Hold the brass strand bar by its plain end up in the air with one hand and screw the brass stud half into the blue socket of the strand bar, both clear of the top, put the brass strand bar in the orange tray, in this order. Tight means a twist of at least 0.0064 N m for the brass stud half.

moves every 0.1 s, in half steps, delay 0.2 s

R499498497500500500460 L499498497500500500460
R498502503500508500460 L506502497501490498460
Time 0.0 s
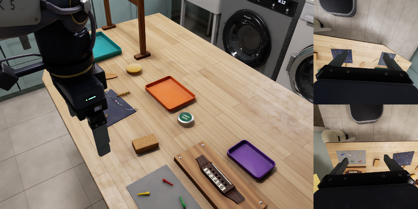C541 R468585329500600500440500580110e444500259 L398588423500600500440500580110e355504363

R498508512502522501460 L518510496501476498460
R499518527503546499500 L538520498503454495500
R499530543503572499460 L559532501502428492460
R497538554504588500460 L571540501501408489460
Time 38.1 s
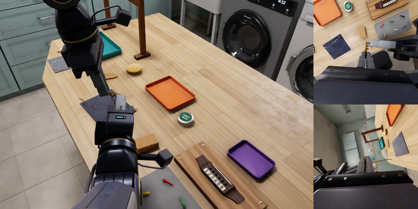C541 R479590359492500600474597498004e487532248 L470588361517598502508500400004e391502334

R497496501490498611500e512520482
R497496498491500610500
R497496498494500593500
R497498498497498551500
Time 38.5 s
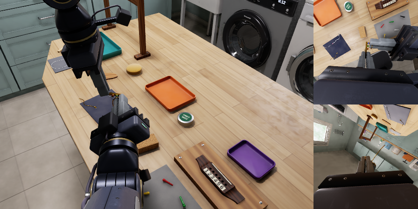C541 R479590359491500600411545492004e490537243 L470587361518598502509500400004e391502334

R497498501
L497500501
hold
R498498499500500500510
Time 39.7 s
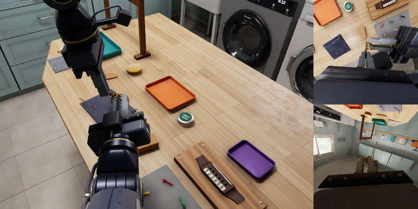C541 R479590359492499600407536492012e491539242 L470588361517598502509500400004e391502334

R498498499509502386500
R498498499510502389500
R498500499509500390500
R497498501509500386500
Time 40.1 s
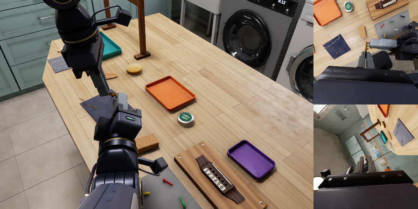C541 R479590359491499600463593497012e488534246 L470588361517598502509500400004e391502334

R497498501511502387500
R498500499510502389500
R498500499508502388500e481480526
R498498499510500389500
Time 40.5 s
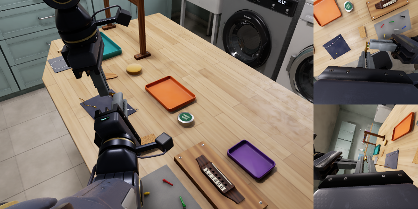C541 R479590359492499600544590504012e485530251 L470588361517598502509500400004e391502334

R496498500509500386500
R498500499510500389500
R497498501510500389500
R497500501509502390500
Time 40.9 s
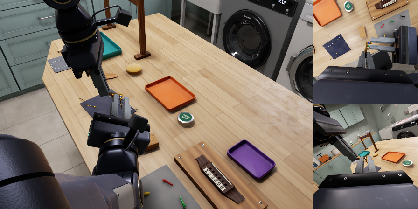C541 R479590359491500600596527508012e481526256 L470588361517598502509500400004e391502334

R498498499509502386500
R498498499509500386500
R498498499510500389500
R497498501510500389500
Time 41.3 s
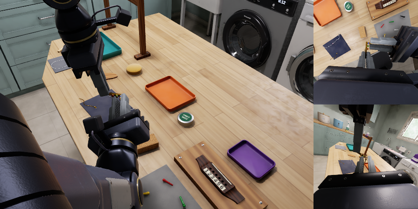C541 R479590359492500600585448507012e478523260 L470588361517598502509500400004e391502334

R497500501509500390500e479490529
R498498499510500389500
R498498499510500389500
R498500499510502389500
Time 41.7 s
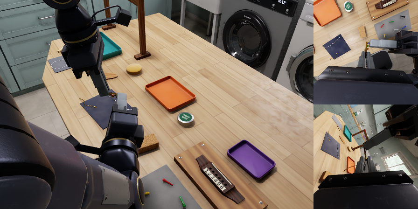C541 R479590359491500600519402501012e474521265 L470588361517598502509500400004e391502334

R497500501510502389500
R496500500509500395500
R498498499505500434500
hold
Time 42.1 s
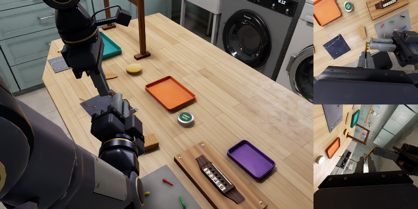C541 R479590359491499600441420494012e470520270 L470588361517598502509500400004e391502334

hold
R498498499500500500488
hold
hold
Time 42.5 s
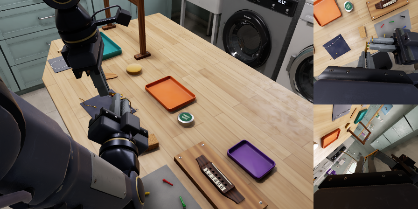C541 R479590359491500600426433493012e468519272 L470588361517598502509500400004e391502334

hold
R498498499501500507500
R498498499497500546500
R498498499492500587500
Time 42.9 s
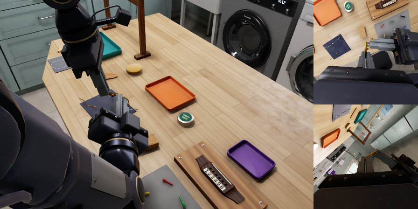C541 R479590359491500600426433493004e468519272 L470588361517598502509500400004e391502334

R498498499490500609500
R497500498490500611500
R497500498491500610500e518510485
R498498499491500610500
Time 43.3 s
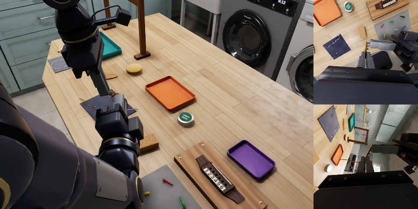C541 R479590359492500600482402498004e471520268 L470588361518598502509500400004e391502334

R498498499491498610500
R498498499492498612500
R498498499491500614500
R498498499490500611500
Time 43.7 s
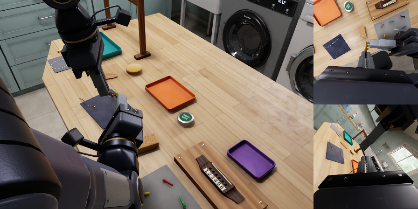C541 R479590359491500600559420505004e475522264 L470588361517598502508500400004e391502334

R498498499491500610500
R498500499492500612500
R497500498490500611500
R497500498491498610500e513512485
